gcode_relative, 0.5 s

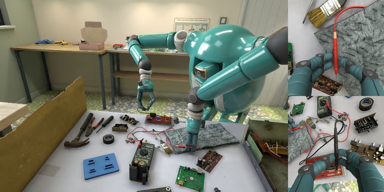R 430 -139 84, 32 47 -82, 59 -78 -22, 4, tips 0 -10 145, 12 11 146, -12 11 147. L 410 154 21, 1 2 -100, -79 -61 -2, 15, tips 0 17 145, 12 -15 146, -12 -15 146. Base. Camera 939 509 525, -55 -72 -41, -80 60 2

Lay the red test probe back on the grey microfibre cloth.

T1 G91 G1 X0.0 Y0.0 Z0.0 A0.0 B0.0 C0.0 S0.0
T2 G91 G1 X-0.1 Y-0.3 Z16.5 A0.0 B0.0 C0.0 S20.5
T2 M100 (thumb) 0.0 1.2 0.9
T2 M100 (index) 0.0 -0.9 -0.2
